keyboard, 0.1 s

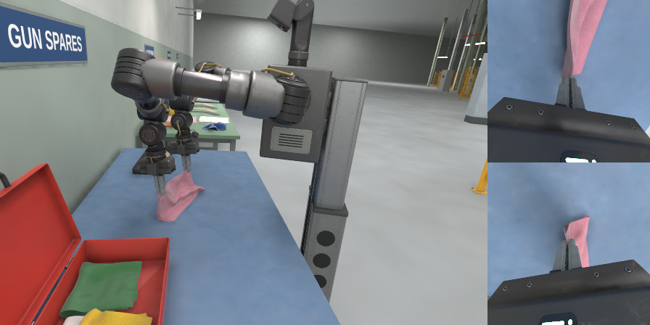R -208 449 1204, 12 99 -3, 97 -13 -19, 2. L -257 449 963, 12 99 -2, 97 -13 -19, 2. Base. Camera 1351, 2 32 95, 100 -7 0

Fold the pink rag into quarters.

R> a8 f6 w2 l1 x2 L> a7 f7 w1 l1 x2
